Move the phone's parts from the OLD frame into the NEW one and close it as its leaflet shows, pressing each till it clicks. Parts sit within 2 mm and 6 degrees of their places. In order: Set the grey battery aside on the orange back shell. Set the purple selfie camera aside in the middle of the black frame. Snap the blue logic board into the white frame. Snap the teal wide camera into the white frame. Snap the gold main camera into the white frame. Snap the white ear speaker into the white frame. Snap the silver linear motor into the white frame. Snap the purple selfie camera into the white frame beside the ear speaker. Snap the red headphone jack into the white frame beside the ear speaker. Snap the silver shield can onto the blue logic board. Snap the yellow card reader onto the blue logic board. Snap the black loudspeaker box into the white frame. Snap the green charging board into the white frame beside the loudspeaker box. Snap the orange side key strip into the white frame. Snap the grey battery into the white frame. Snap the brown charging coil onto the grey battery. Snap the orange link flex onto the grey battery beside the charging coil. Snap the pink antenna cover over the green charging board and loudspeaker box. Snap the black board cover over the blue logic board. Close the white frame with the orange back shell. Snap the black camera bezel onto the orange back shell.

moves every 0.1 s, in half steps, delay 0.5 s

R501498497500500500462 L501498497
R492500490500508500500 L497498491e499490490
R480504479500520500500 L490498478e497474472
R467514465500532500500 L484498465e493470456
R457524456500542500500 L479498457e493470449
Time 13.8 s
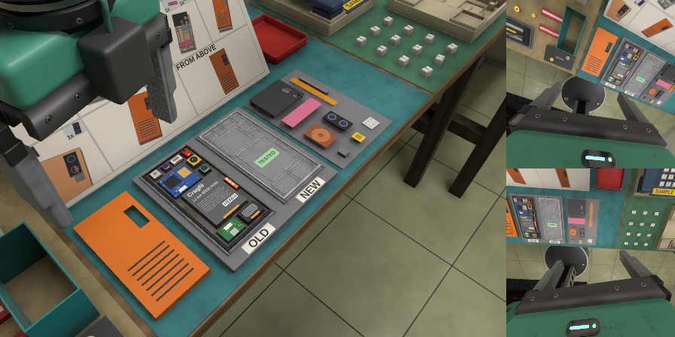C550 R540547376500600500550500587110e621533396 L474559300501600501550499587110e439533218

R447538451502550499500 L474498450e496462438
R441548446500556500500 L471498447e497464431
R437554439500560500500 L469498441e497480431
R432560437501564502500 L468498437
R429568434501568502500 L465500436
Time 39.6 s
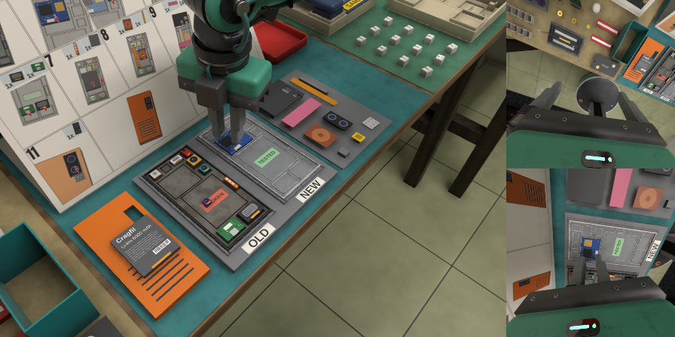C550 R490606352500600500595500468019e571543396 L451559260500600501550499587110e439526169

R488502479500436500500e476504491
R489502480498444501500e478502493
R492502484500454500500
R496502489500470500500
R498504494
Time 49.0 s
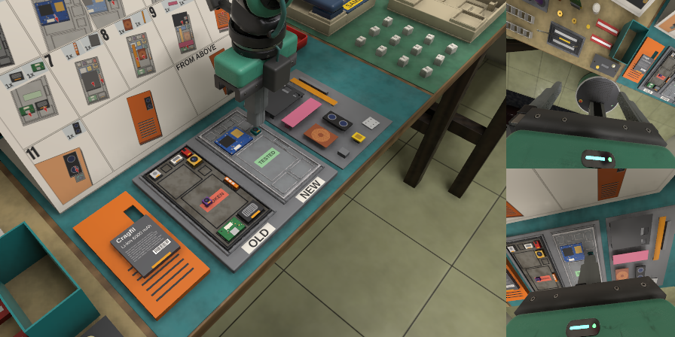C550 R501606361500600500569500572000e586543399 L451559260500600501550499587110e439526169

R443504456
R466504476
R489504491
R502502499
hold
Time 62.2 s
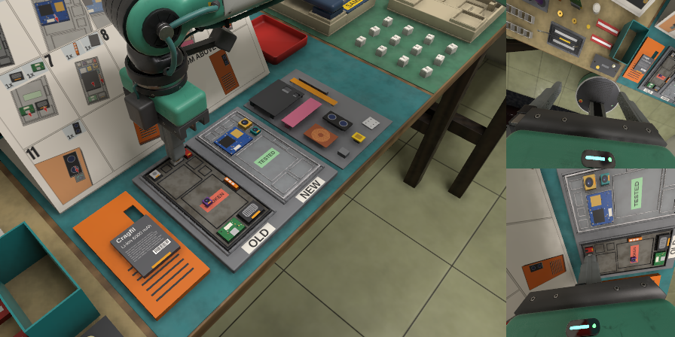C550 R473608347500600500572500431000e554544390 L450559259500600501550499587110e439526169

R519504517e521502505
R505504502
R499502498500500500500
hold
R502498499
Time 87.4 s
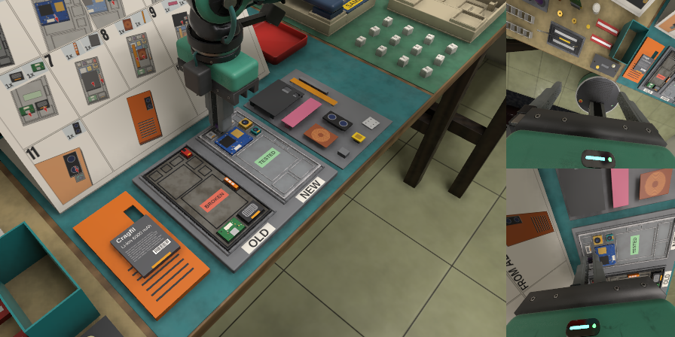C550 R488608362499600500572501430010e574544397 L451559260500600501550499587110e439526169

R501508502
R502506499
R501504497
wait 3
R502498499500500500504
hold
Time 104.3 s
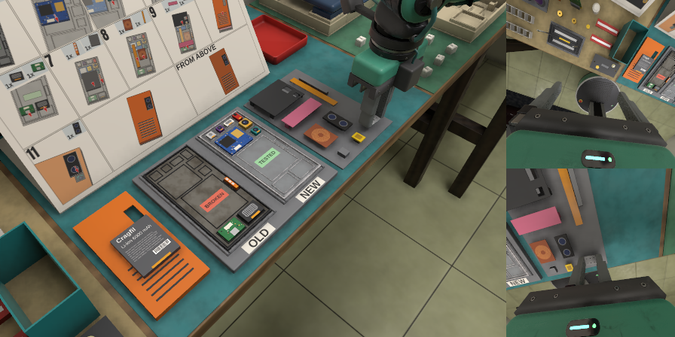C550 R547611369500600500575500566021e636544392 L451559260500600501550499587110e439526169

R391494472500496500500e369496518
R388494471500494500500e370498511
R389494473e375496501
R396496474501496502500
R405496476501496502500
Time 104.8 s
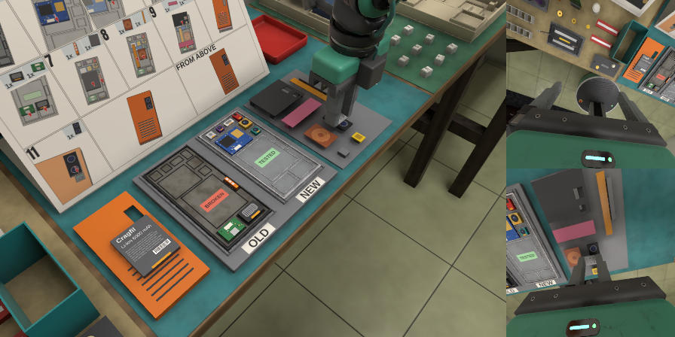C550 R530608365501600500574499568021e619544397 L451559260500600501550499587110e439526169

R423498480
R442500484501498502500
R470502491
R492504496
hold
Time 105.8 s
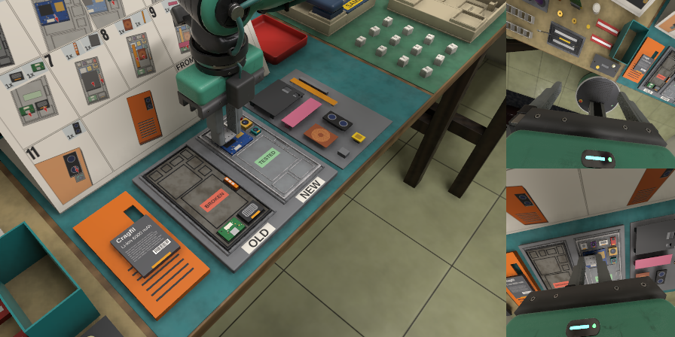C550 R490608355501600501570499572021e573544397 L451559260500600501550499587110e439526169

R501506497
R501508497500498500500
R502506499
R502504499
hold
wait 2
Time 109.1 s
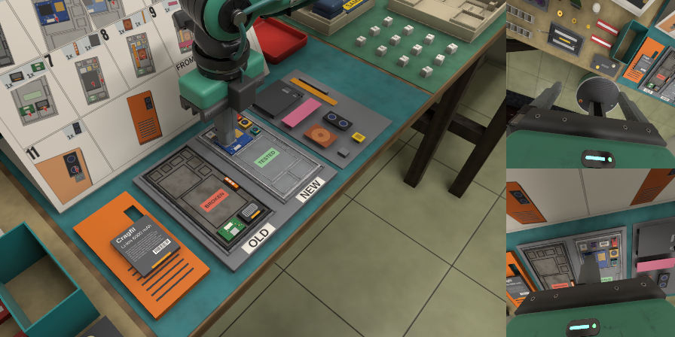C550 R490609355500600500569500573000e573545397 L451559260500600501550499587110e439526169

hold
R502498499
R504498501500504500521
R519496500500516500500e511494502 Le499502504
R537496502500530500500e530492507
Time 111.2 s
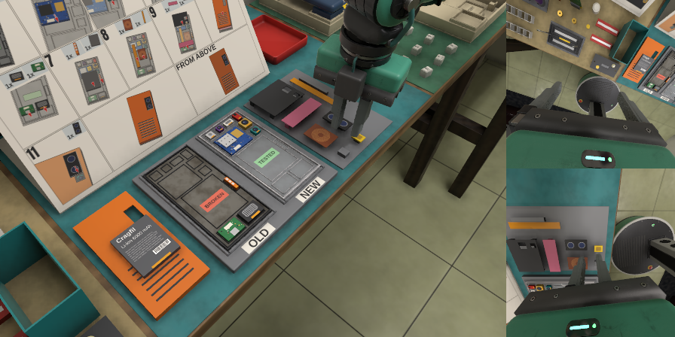C550 R537608359499600500581500441021e619544397 L451559260500600501550499587110e439526169

hold
hold
hold
R501504497503500501500
R503510497
R503510497
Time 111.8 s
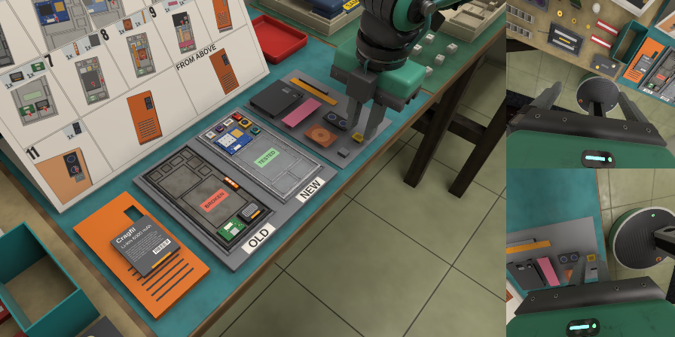C550 R541609359500600499572499431021e626544396 L451559260500600501550499587110e439526169

R502508499
R500506500
R499504498
R501502497
hold
hold
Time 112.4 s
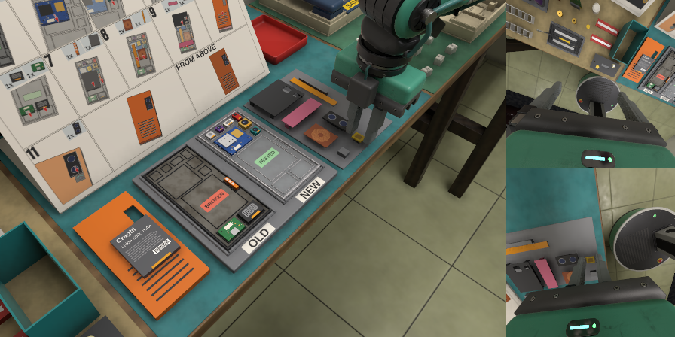C550 R541611359500600500572500431021e626545396 L451559260500600501550499587110e439526169

hold
R501498497500500500497
hold
R499498498500500500497
R500498500
hold
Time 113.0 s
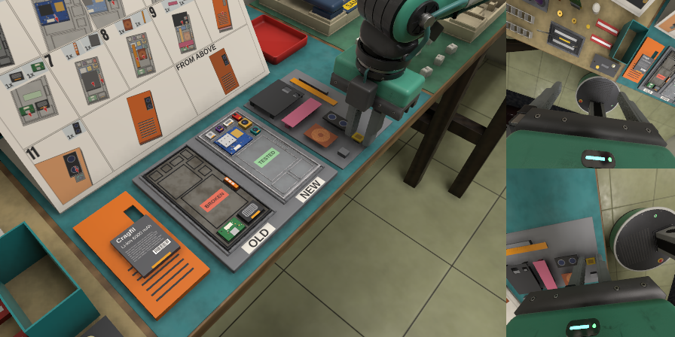C550 R541613359500600500572500431021e626545396 L451559260500600501550499587110e439526169

hold
R501498497
hold
hold
R501492497
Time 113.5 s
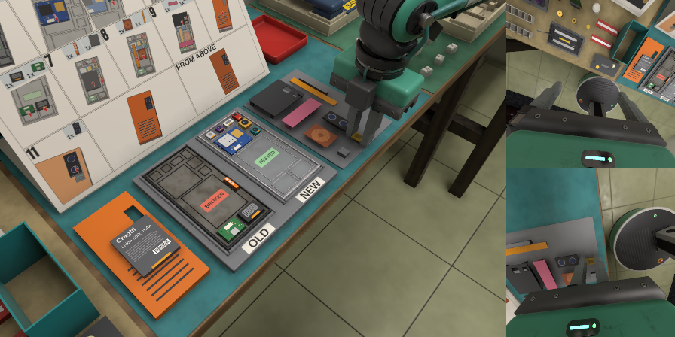C550 R541613359500600500572500431017e626545396 L451559260500600501550499587110e439526169

R501486497
R502482499
R497482499
R476486498
R449490499
R423494499e412496520
R406494498e396494517
R396492498e386494512
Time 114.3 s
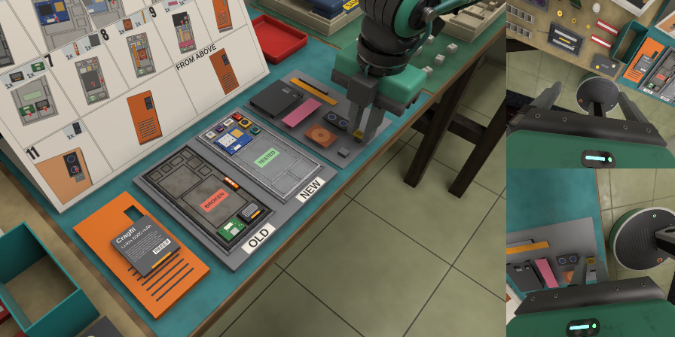C550 R541610359500600500572500431017e626544396 L451559260500600501550499587110e439526169

R391492497
R396494498
R402496498
R417498499
R438498498503498501500
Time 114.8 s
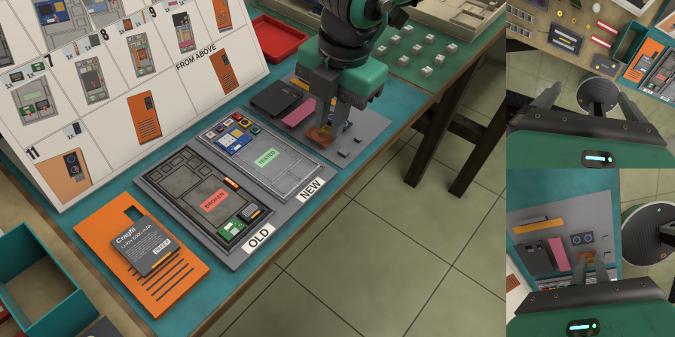C550 R523608359500600500572500431017e603543400 L451559260500600501550499587110e439526169

R468500498
R491502499501500502500
hold
R503500501
hold
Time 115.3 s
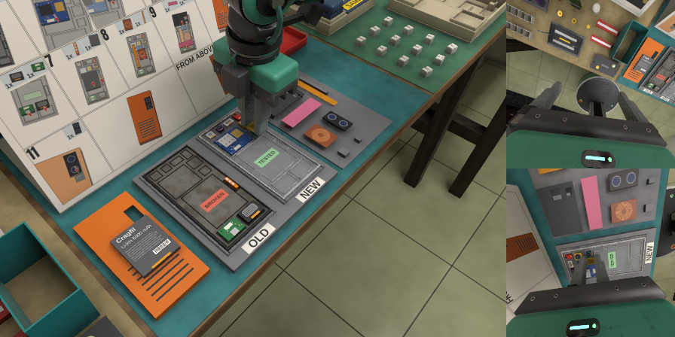C550 R498607359500600500572500431017e582544399 L451559260500600501550499587110e439526169

hold
hold
R502504499
R501508502
R501508502
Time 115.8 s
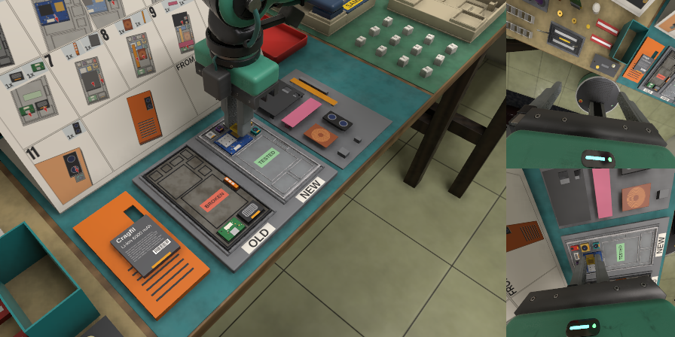C550 R494608359500600501572500431017e578544398 L451559260500600501550499587110e439526169

R502506499
R501504497
R501502497
hold
hold
R502498499
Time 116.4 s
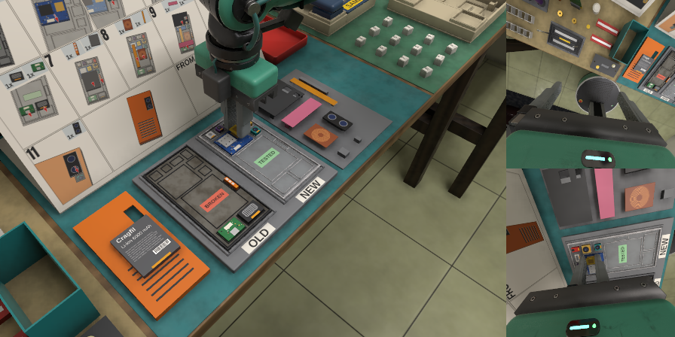C550 R494610360500600501572501431017e579545398 L451559260500600501550499587110e439526169

hold
R502498499500500500504
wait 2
R502490499
R501484497
R501488497
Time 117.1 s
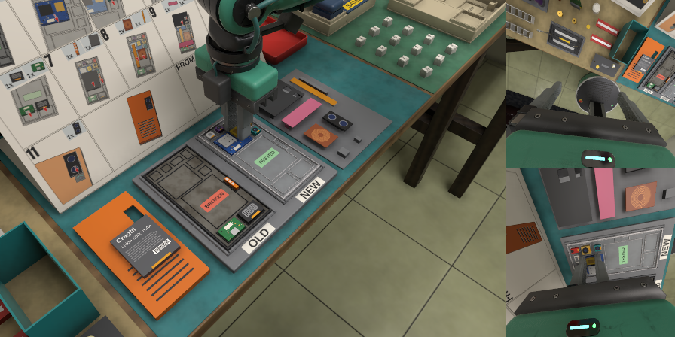C550 R494610360500600501573501431017e579545398 L451559260500600501550499587110e439526169

hold
hold
R500498500500500500479
hold
hold
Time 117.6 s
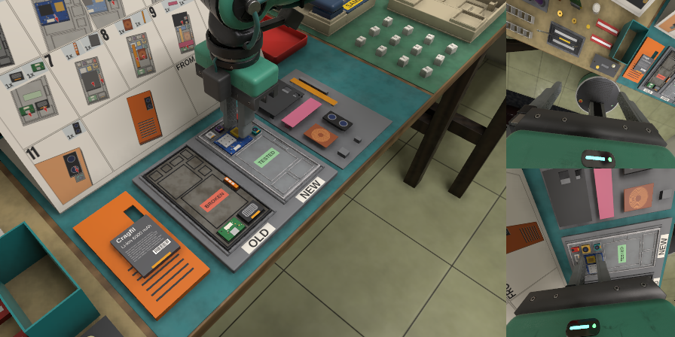C550 R494608360500600501572500431021e579545398 L451559260500600501550499587110e439526169

hold
R501500497
R501504497
R501508497
R499508498
R501506497
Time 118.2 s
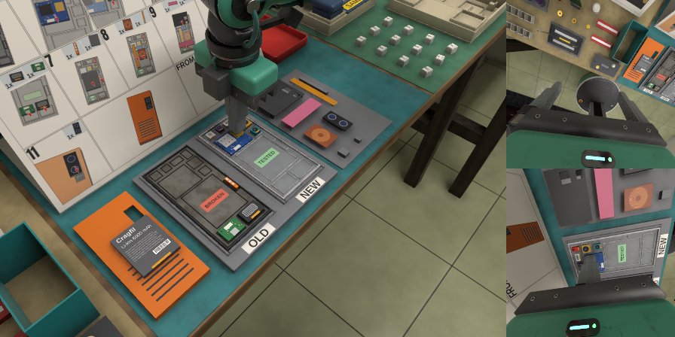C550 R494608360500600500572500431000e579545398 L451559260500600501550499587110e439526169

hold
R501500497498502501500e498492501
R502492499e497490499
R502482499500500500500e497494499
R501474497
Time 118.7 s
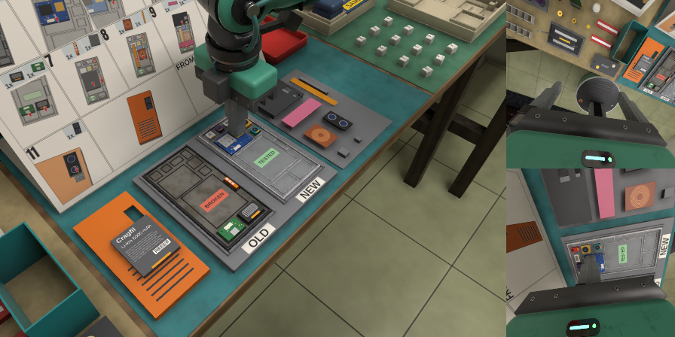C550 R494610360500600501572500431000e578545398 L451559260500600501550499587110e439526169

R503478497
hold
hold
hold
R504498473500500500525
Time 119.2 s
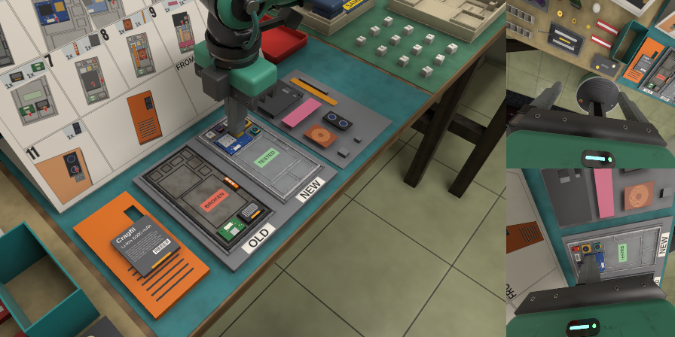C550 R494608360500600500572500431000e578544398 L450559260500600501550499587110e439526169

R508496444
R512498418
R515500402
R517502395
R515504397e442498484
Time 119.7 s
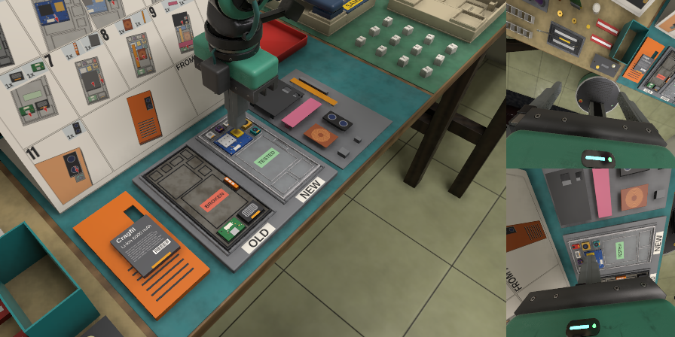C550 R494606359500600500572500431000e578543398 L451559260500600501550499587110e439526169

R514504411e445502481
R510502431e454502484
R508504461e473506488
R504504488
R502504499
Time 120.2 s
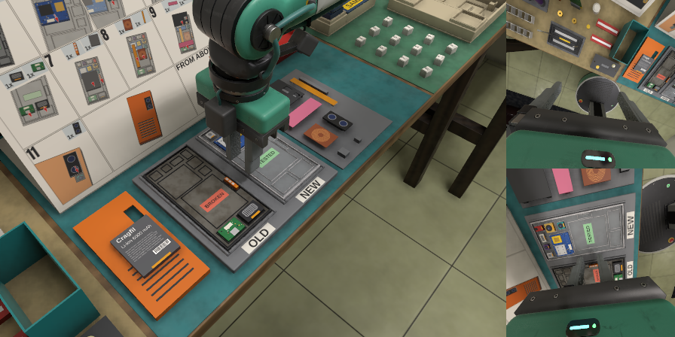C550 R497606338500600500572500431025e569544396 L451559259500600501550499587110e439526169

hold
hold
hold
hold
R503504501
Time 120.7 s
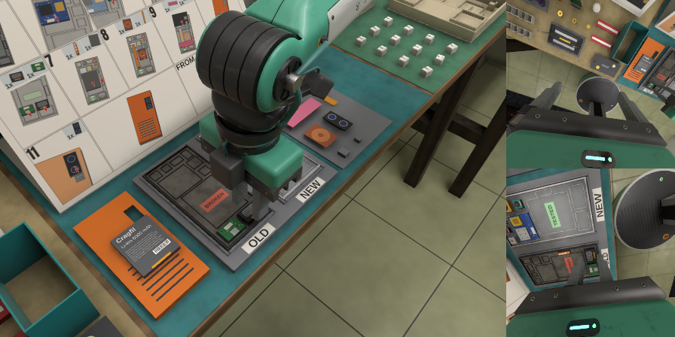C550 R499607323500600500572500431025e560544392 L451559259500600501550499587110e439526169

R505508502
R504510501
R502510499
R500508500
R502504499
hold
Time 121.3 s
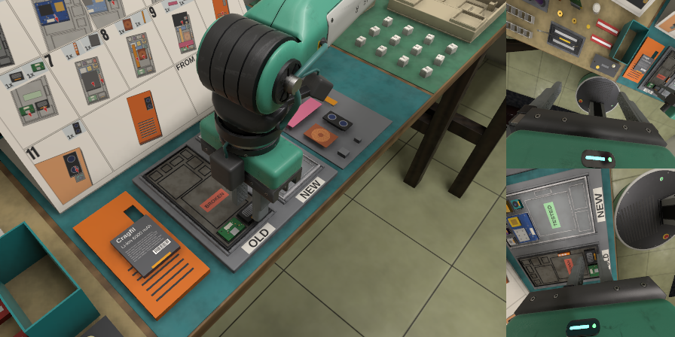C550 R499608323500600500572500431025e560544392 L451559259500600501550499587110e439526169

hold
hold
R502500499500500500497
hold
hold
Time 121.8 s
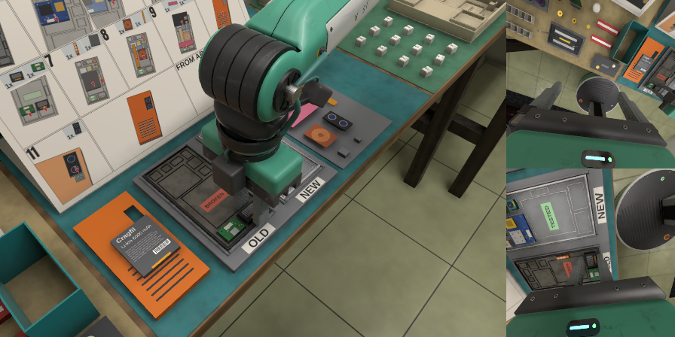C550 R499611323500600500572500431025e560546393 L451559259500600501550499587110e439526169

R500500500500500500497
hold
R502500499500500500497
hold
hold
hold
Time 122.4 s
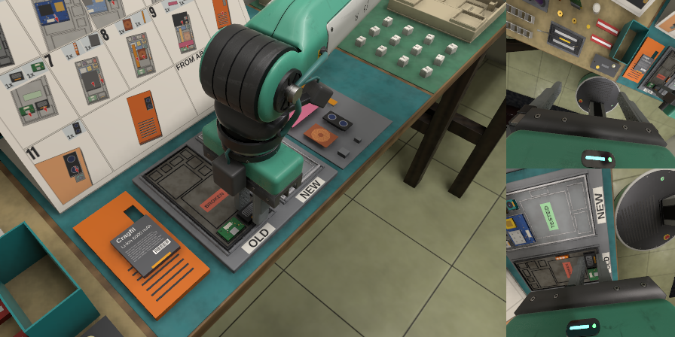C550 R499611323500600500572500431020e560546393 L451559259500600501550499587110e439526169

hold
R502494499
R502488499
R502484499
R505484502
R520486521
R540490541
R559492562
R568496570e607490529
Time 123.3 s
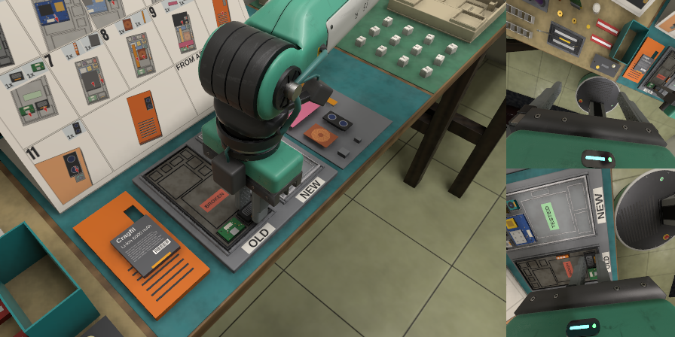C550 R499610323500600500572500431019e560546393 L451559259500600501550499587110e439526169

R565498565e599492519
R551502550
R529504528
R510504509
hold
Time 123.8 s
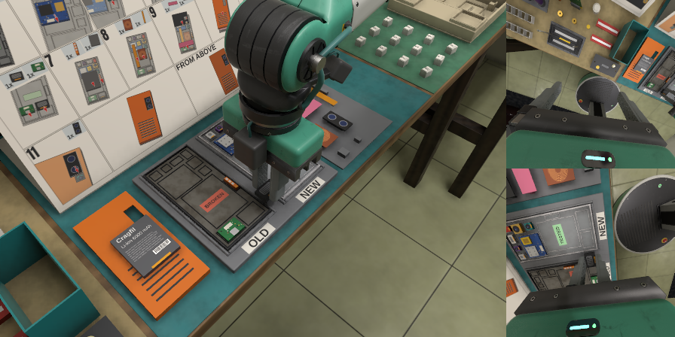C550 R508607334500600500572500431019e579543398 L451559259500600501550499587110e439526169

R499500498
hold
hold
hold
R501504497
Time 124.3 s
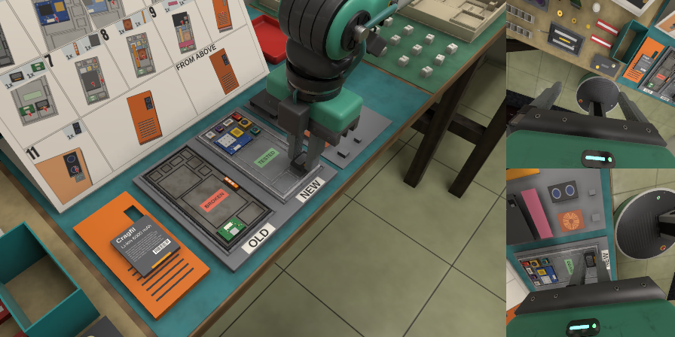C550 R517608343500600500572500431019e591544399 L451559260500600501550499587110e439526169

R501510497
R501510497
R501508497
hold
R502502499
hold
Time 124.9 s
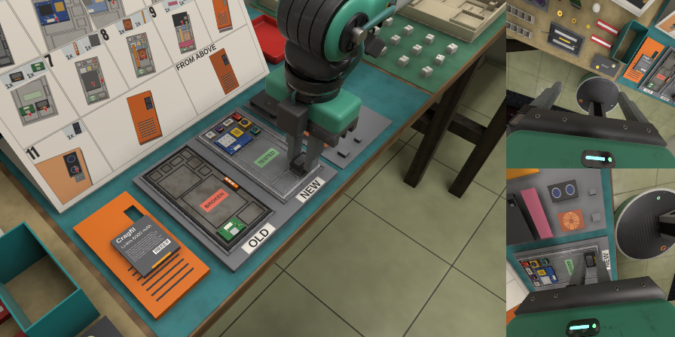C550 R517609343500600500572500431019e590544399 L451559260500600501550499587110e439526169

hold
R502498499500500500504
hold
hold
R501492497
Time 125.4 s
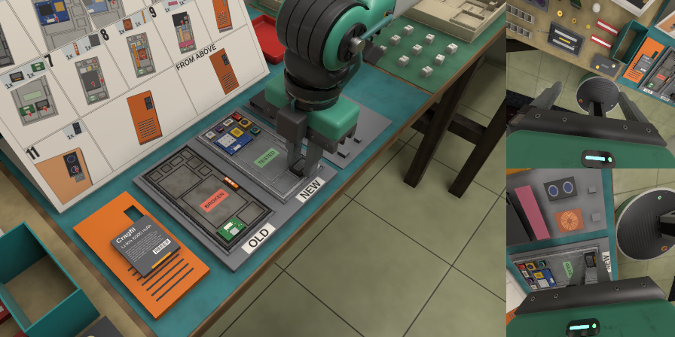C550 R517610343500600500572500431019e590545399 L451559260500600501550499587110e439526169

R501484497
hold
hold
hold
R500498500501500502477
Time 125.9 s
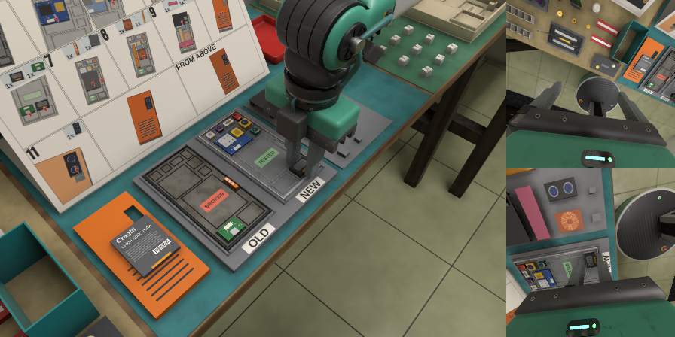C550 R517610343500600500572500431023e590545399 L451559260500600501550499587110e439526169

hold
hold
hold
R501500497
R501506497
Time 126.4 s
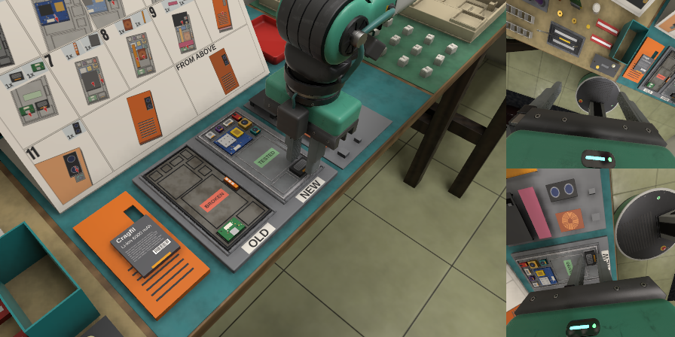C550 R517609343500600500572500431013e590544399 L451559260500600501550499587110e439526169

R502508499
R502508499
R502506499
hold
R502500499
R502492499
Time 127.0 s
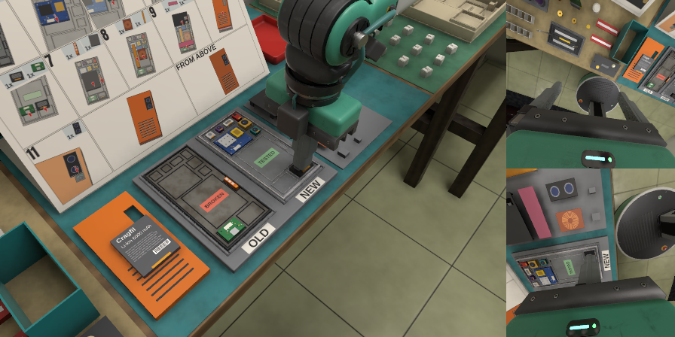C550 R517610342499600500572500431000e590545399 L451559260500600501550499587110e439526169

R502482499
R501474497
R501478497
hold
hold
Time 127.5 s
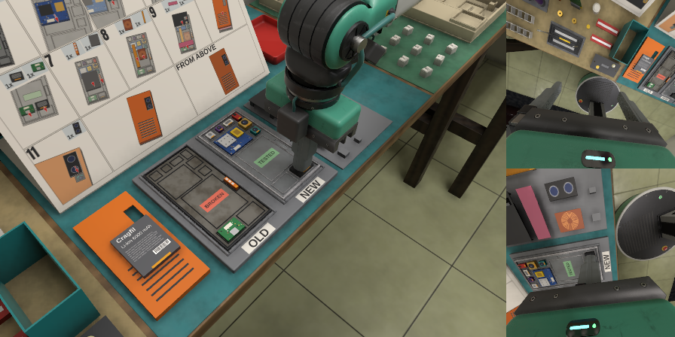C550 R517610343499600500572500431000e590545399 L451559260500600501550499587110e439526169

hold
hold
R485496480499500498525
R465496459
R446498440499500498500e402496485
R435502429499500498500e388498477
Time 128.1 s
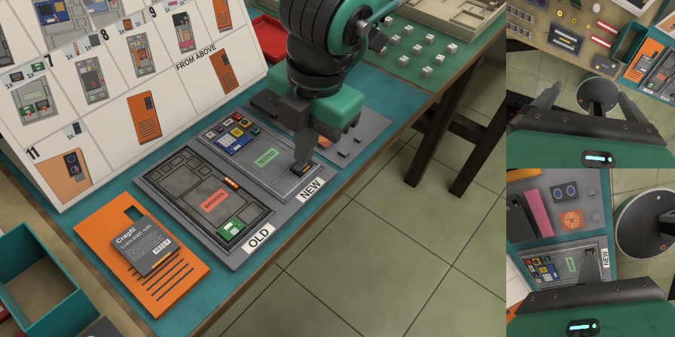C550 R517606343499600500572501431000e591543399 L451559260500600501550499587110e439526169

R432504426497500499500e388500469
R435504427497500497500e395506464
R444504437
R456506452
R476506472498498501500
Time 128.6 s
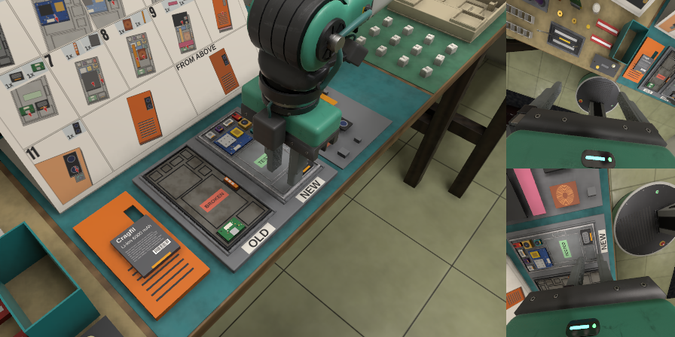C550 R508606333501600499572499431025e578543398 L451559260500600501550499587110e439526169

R495504491
R502502499
hold
hold
hold
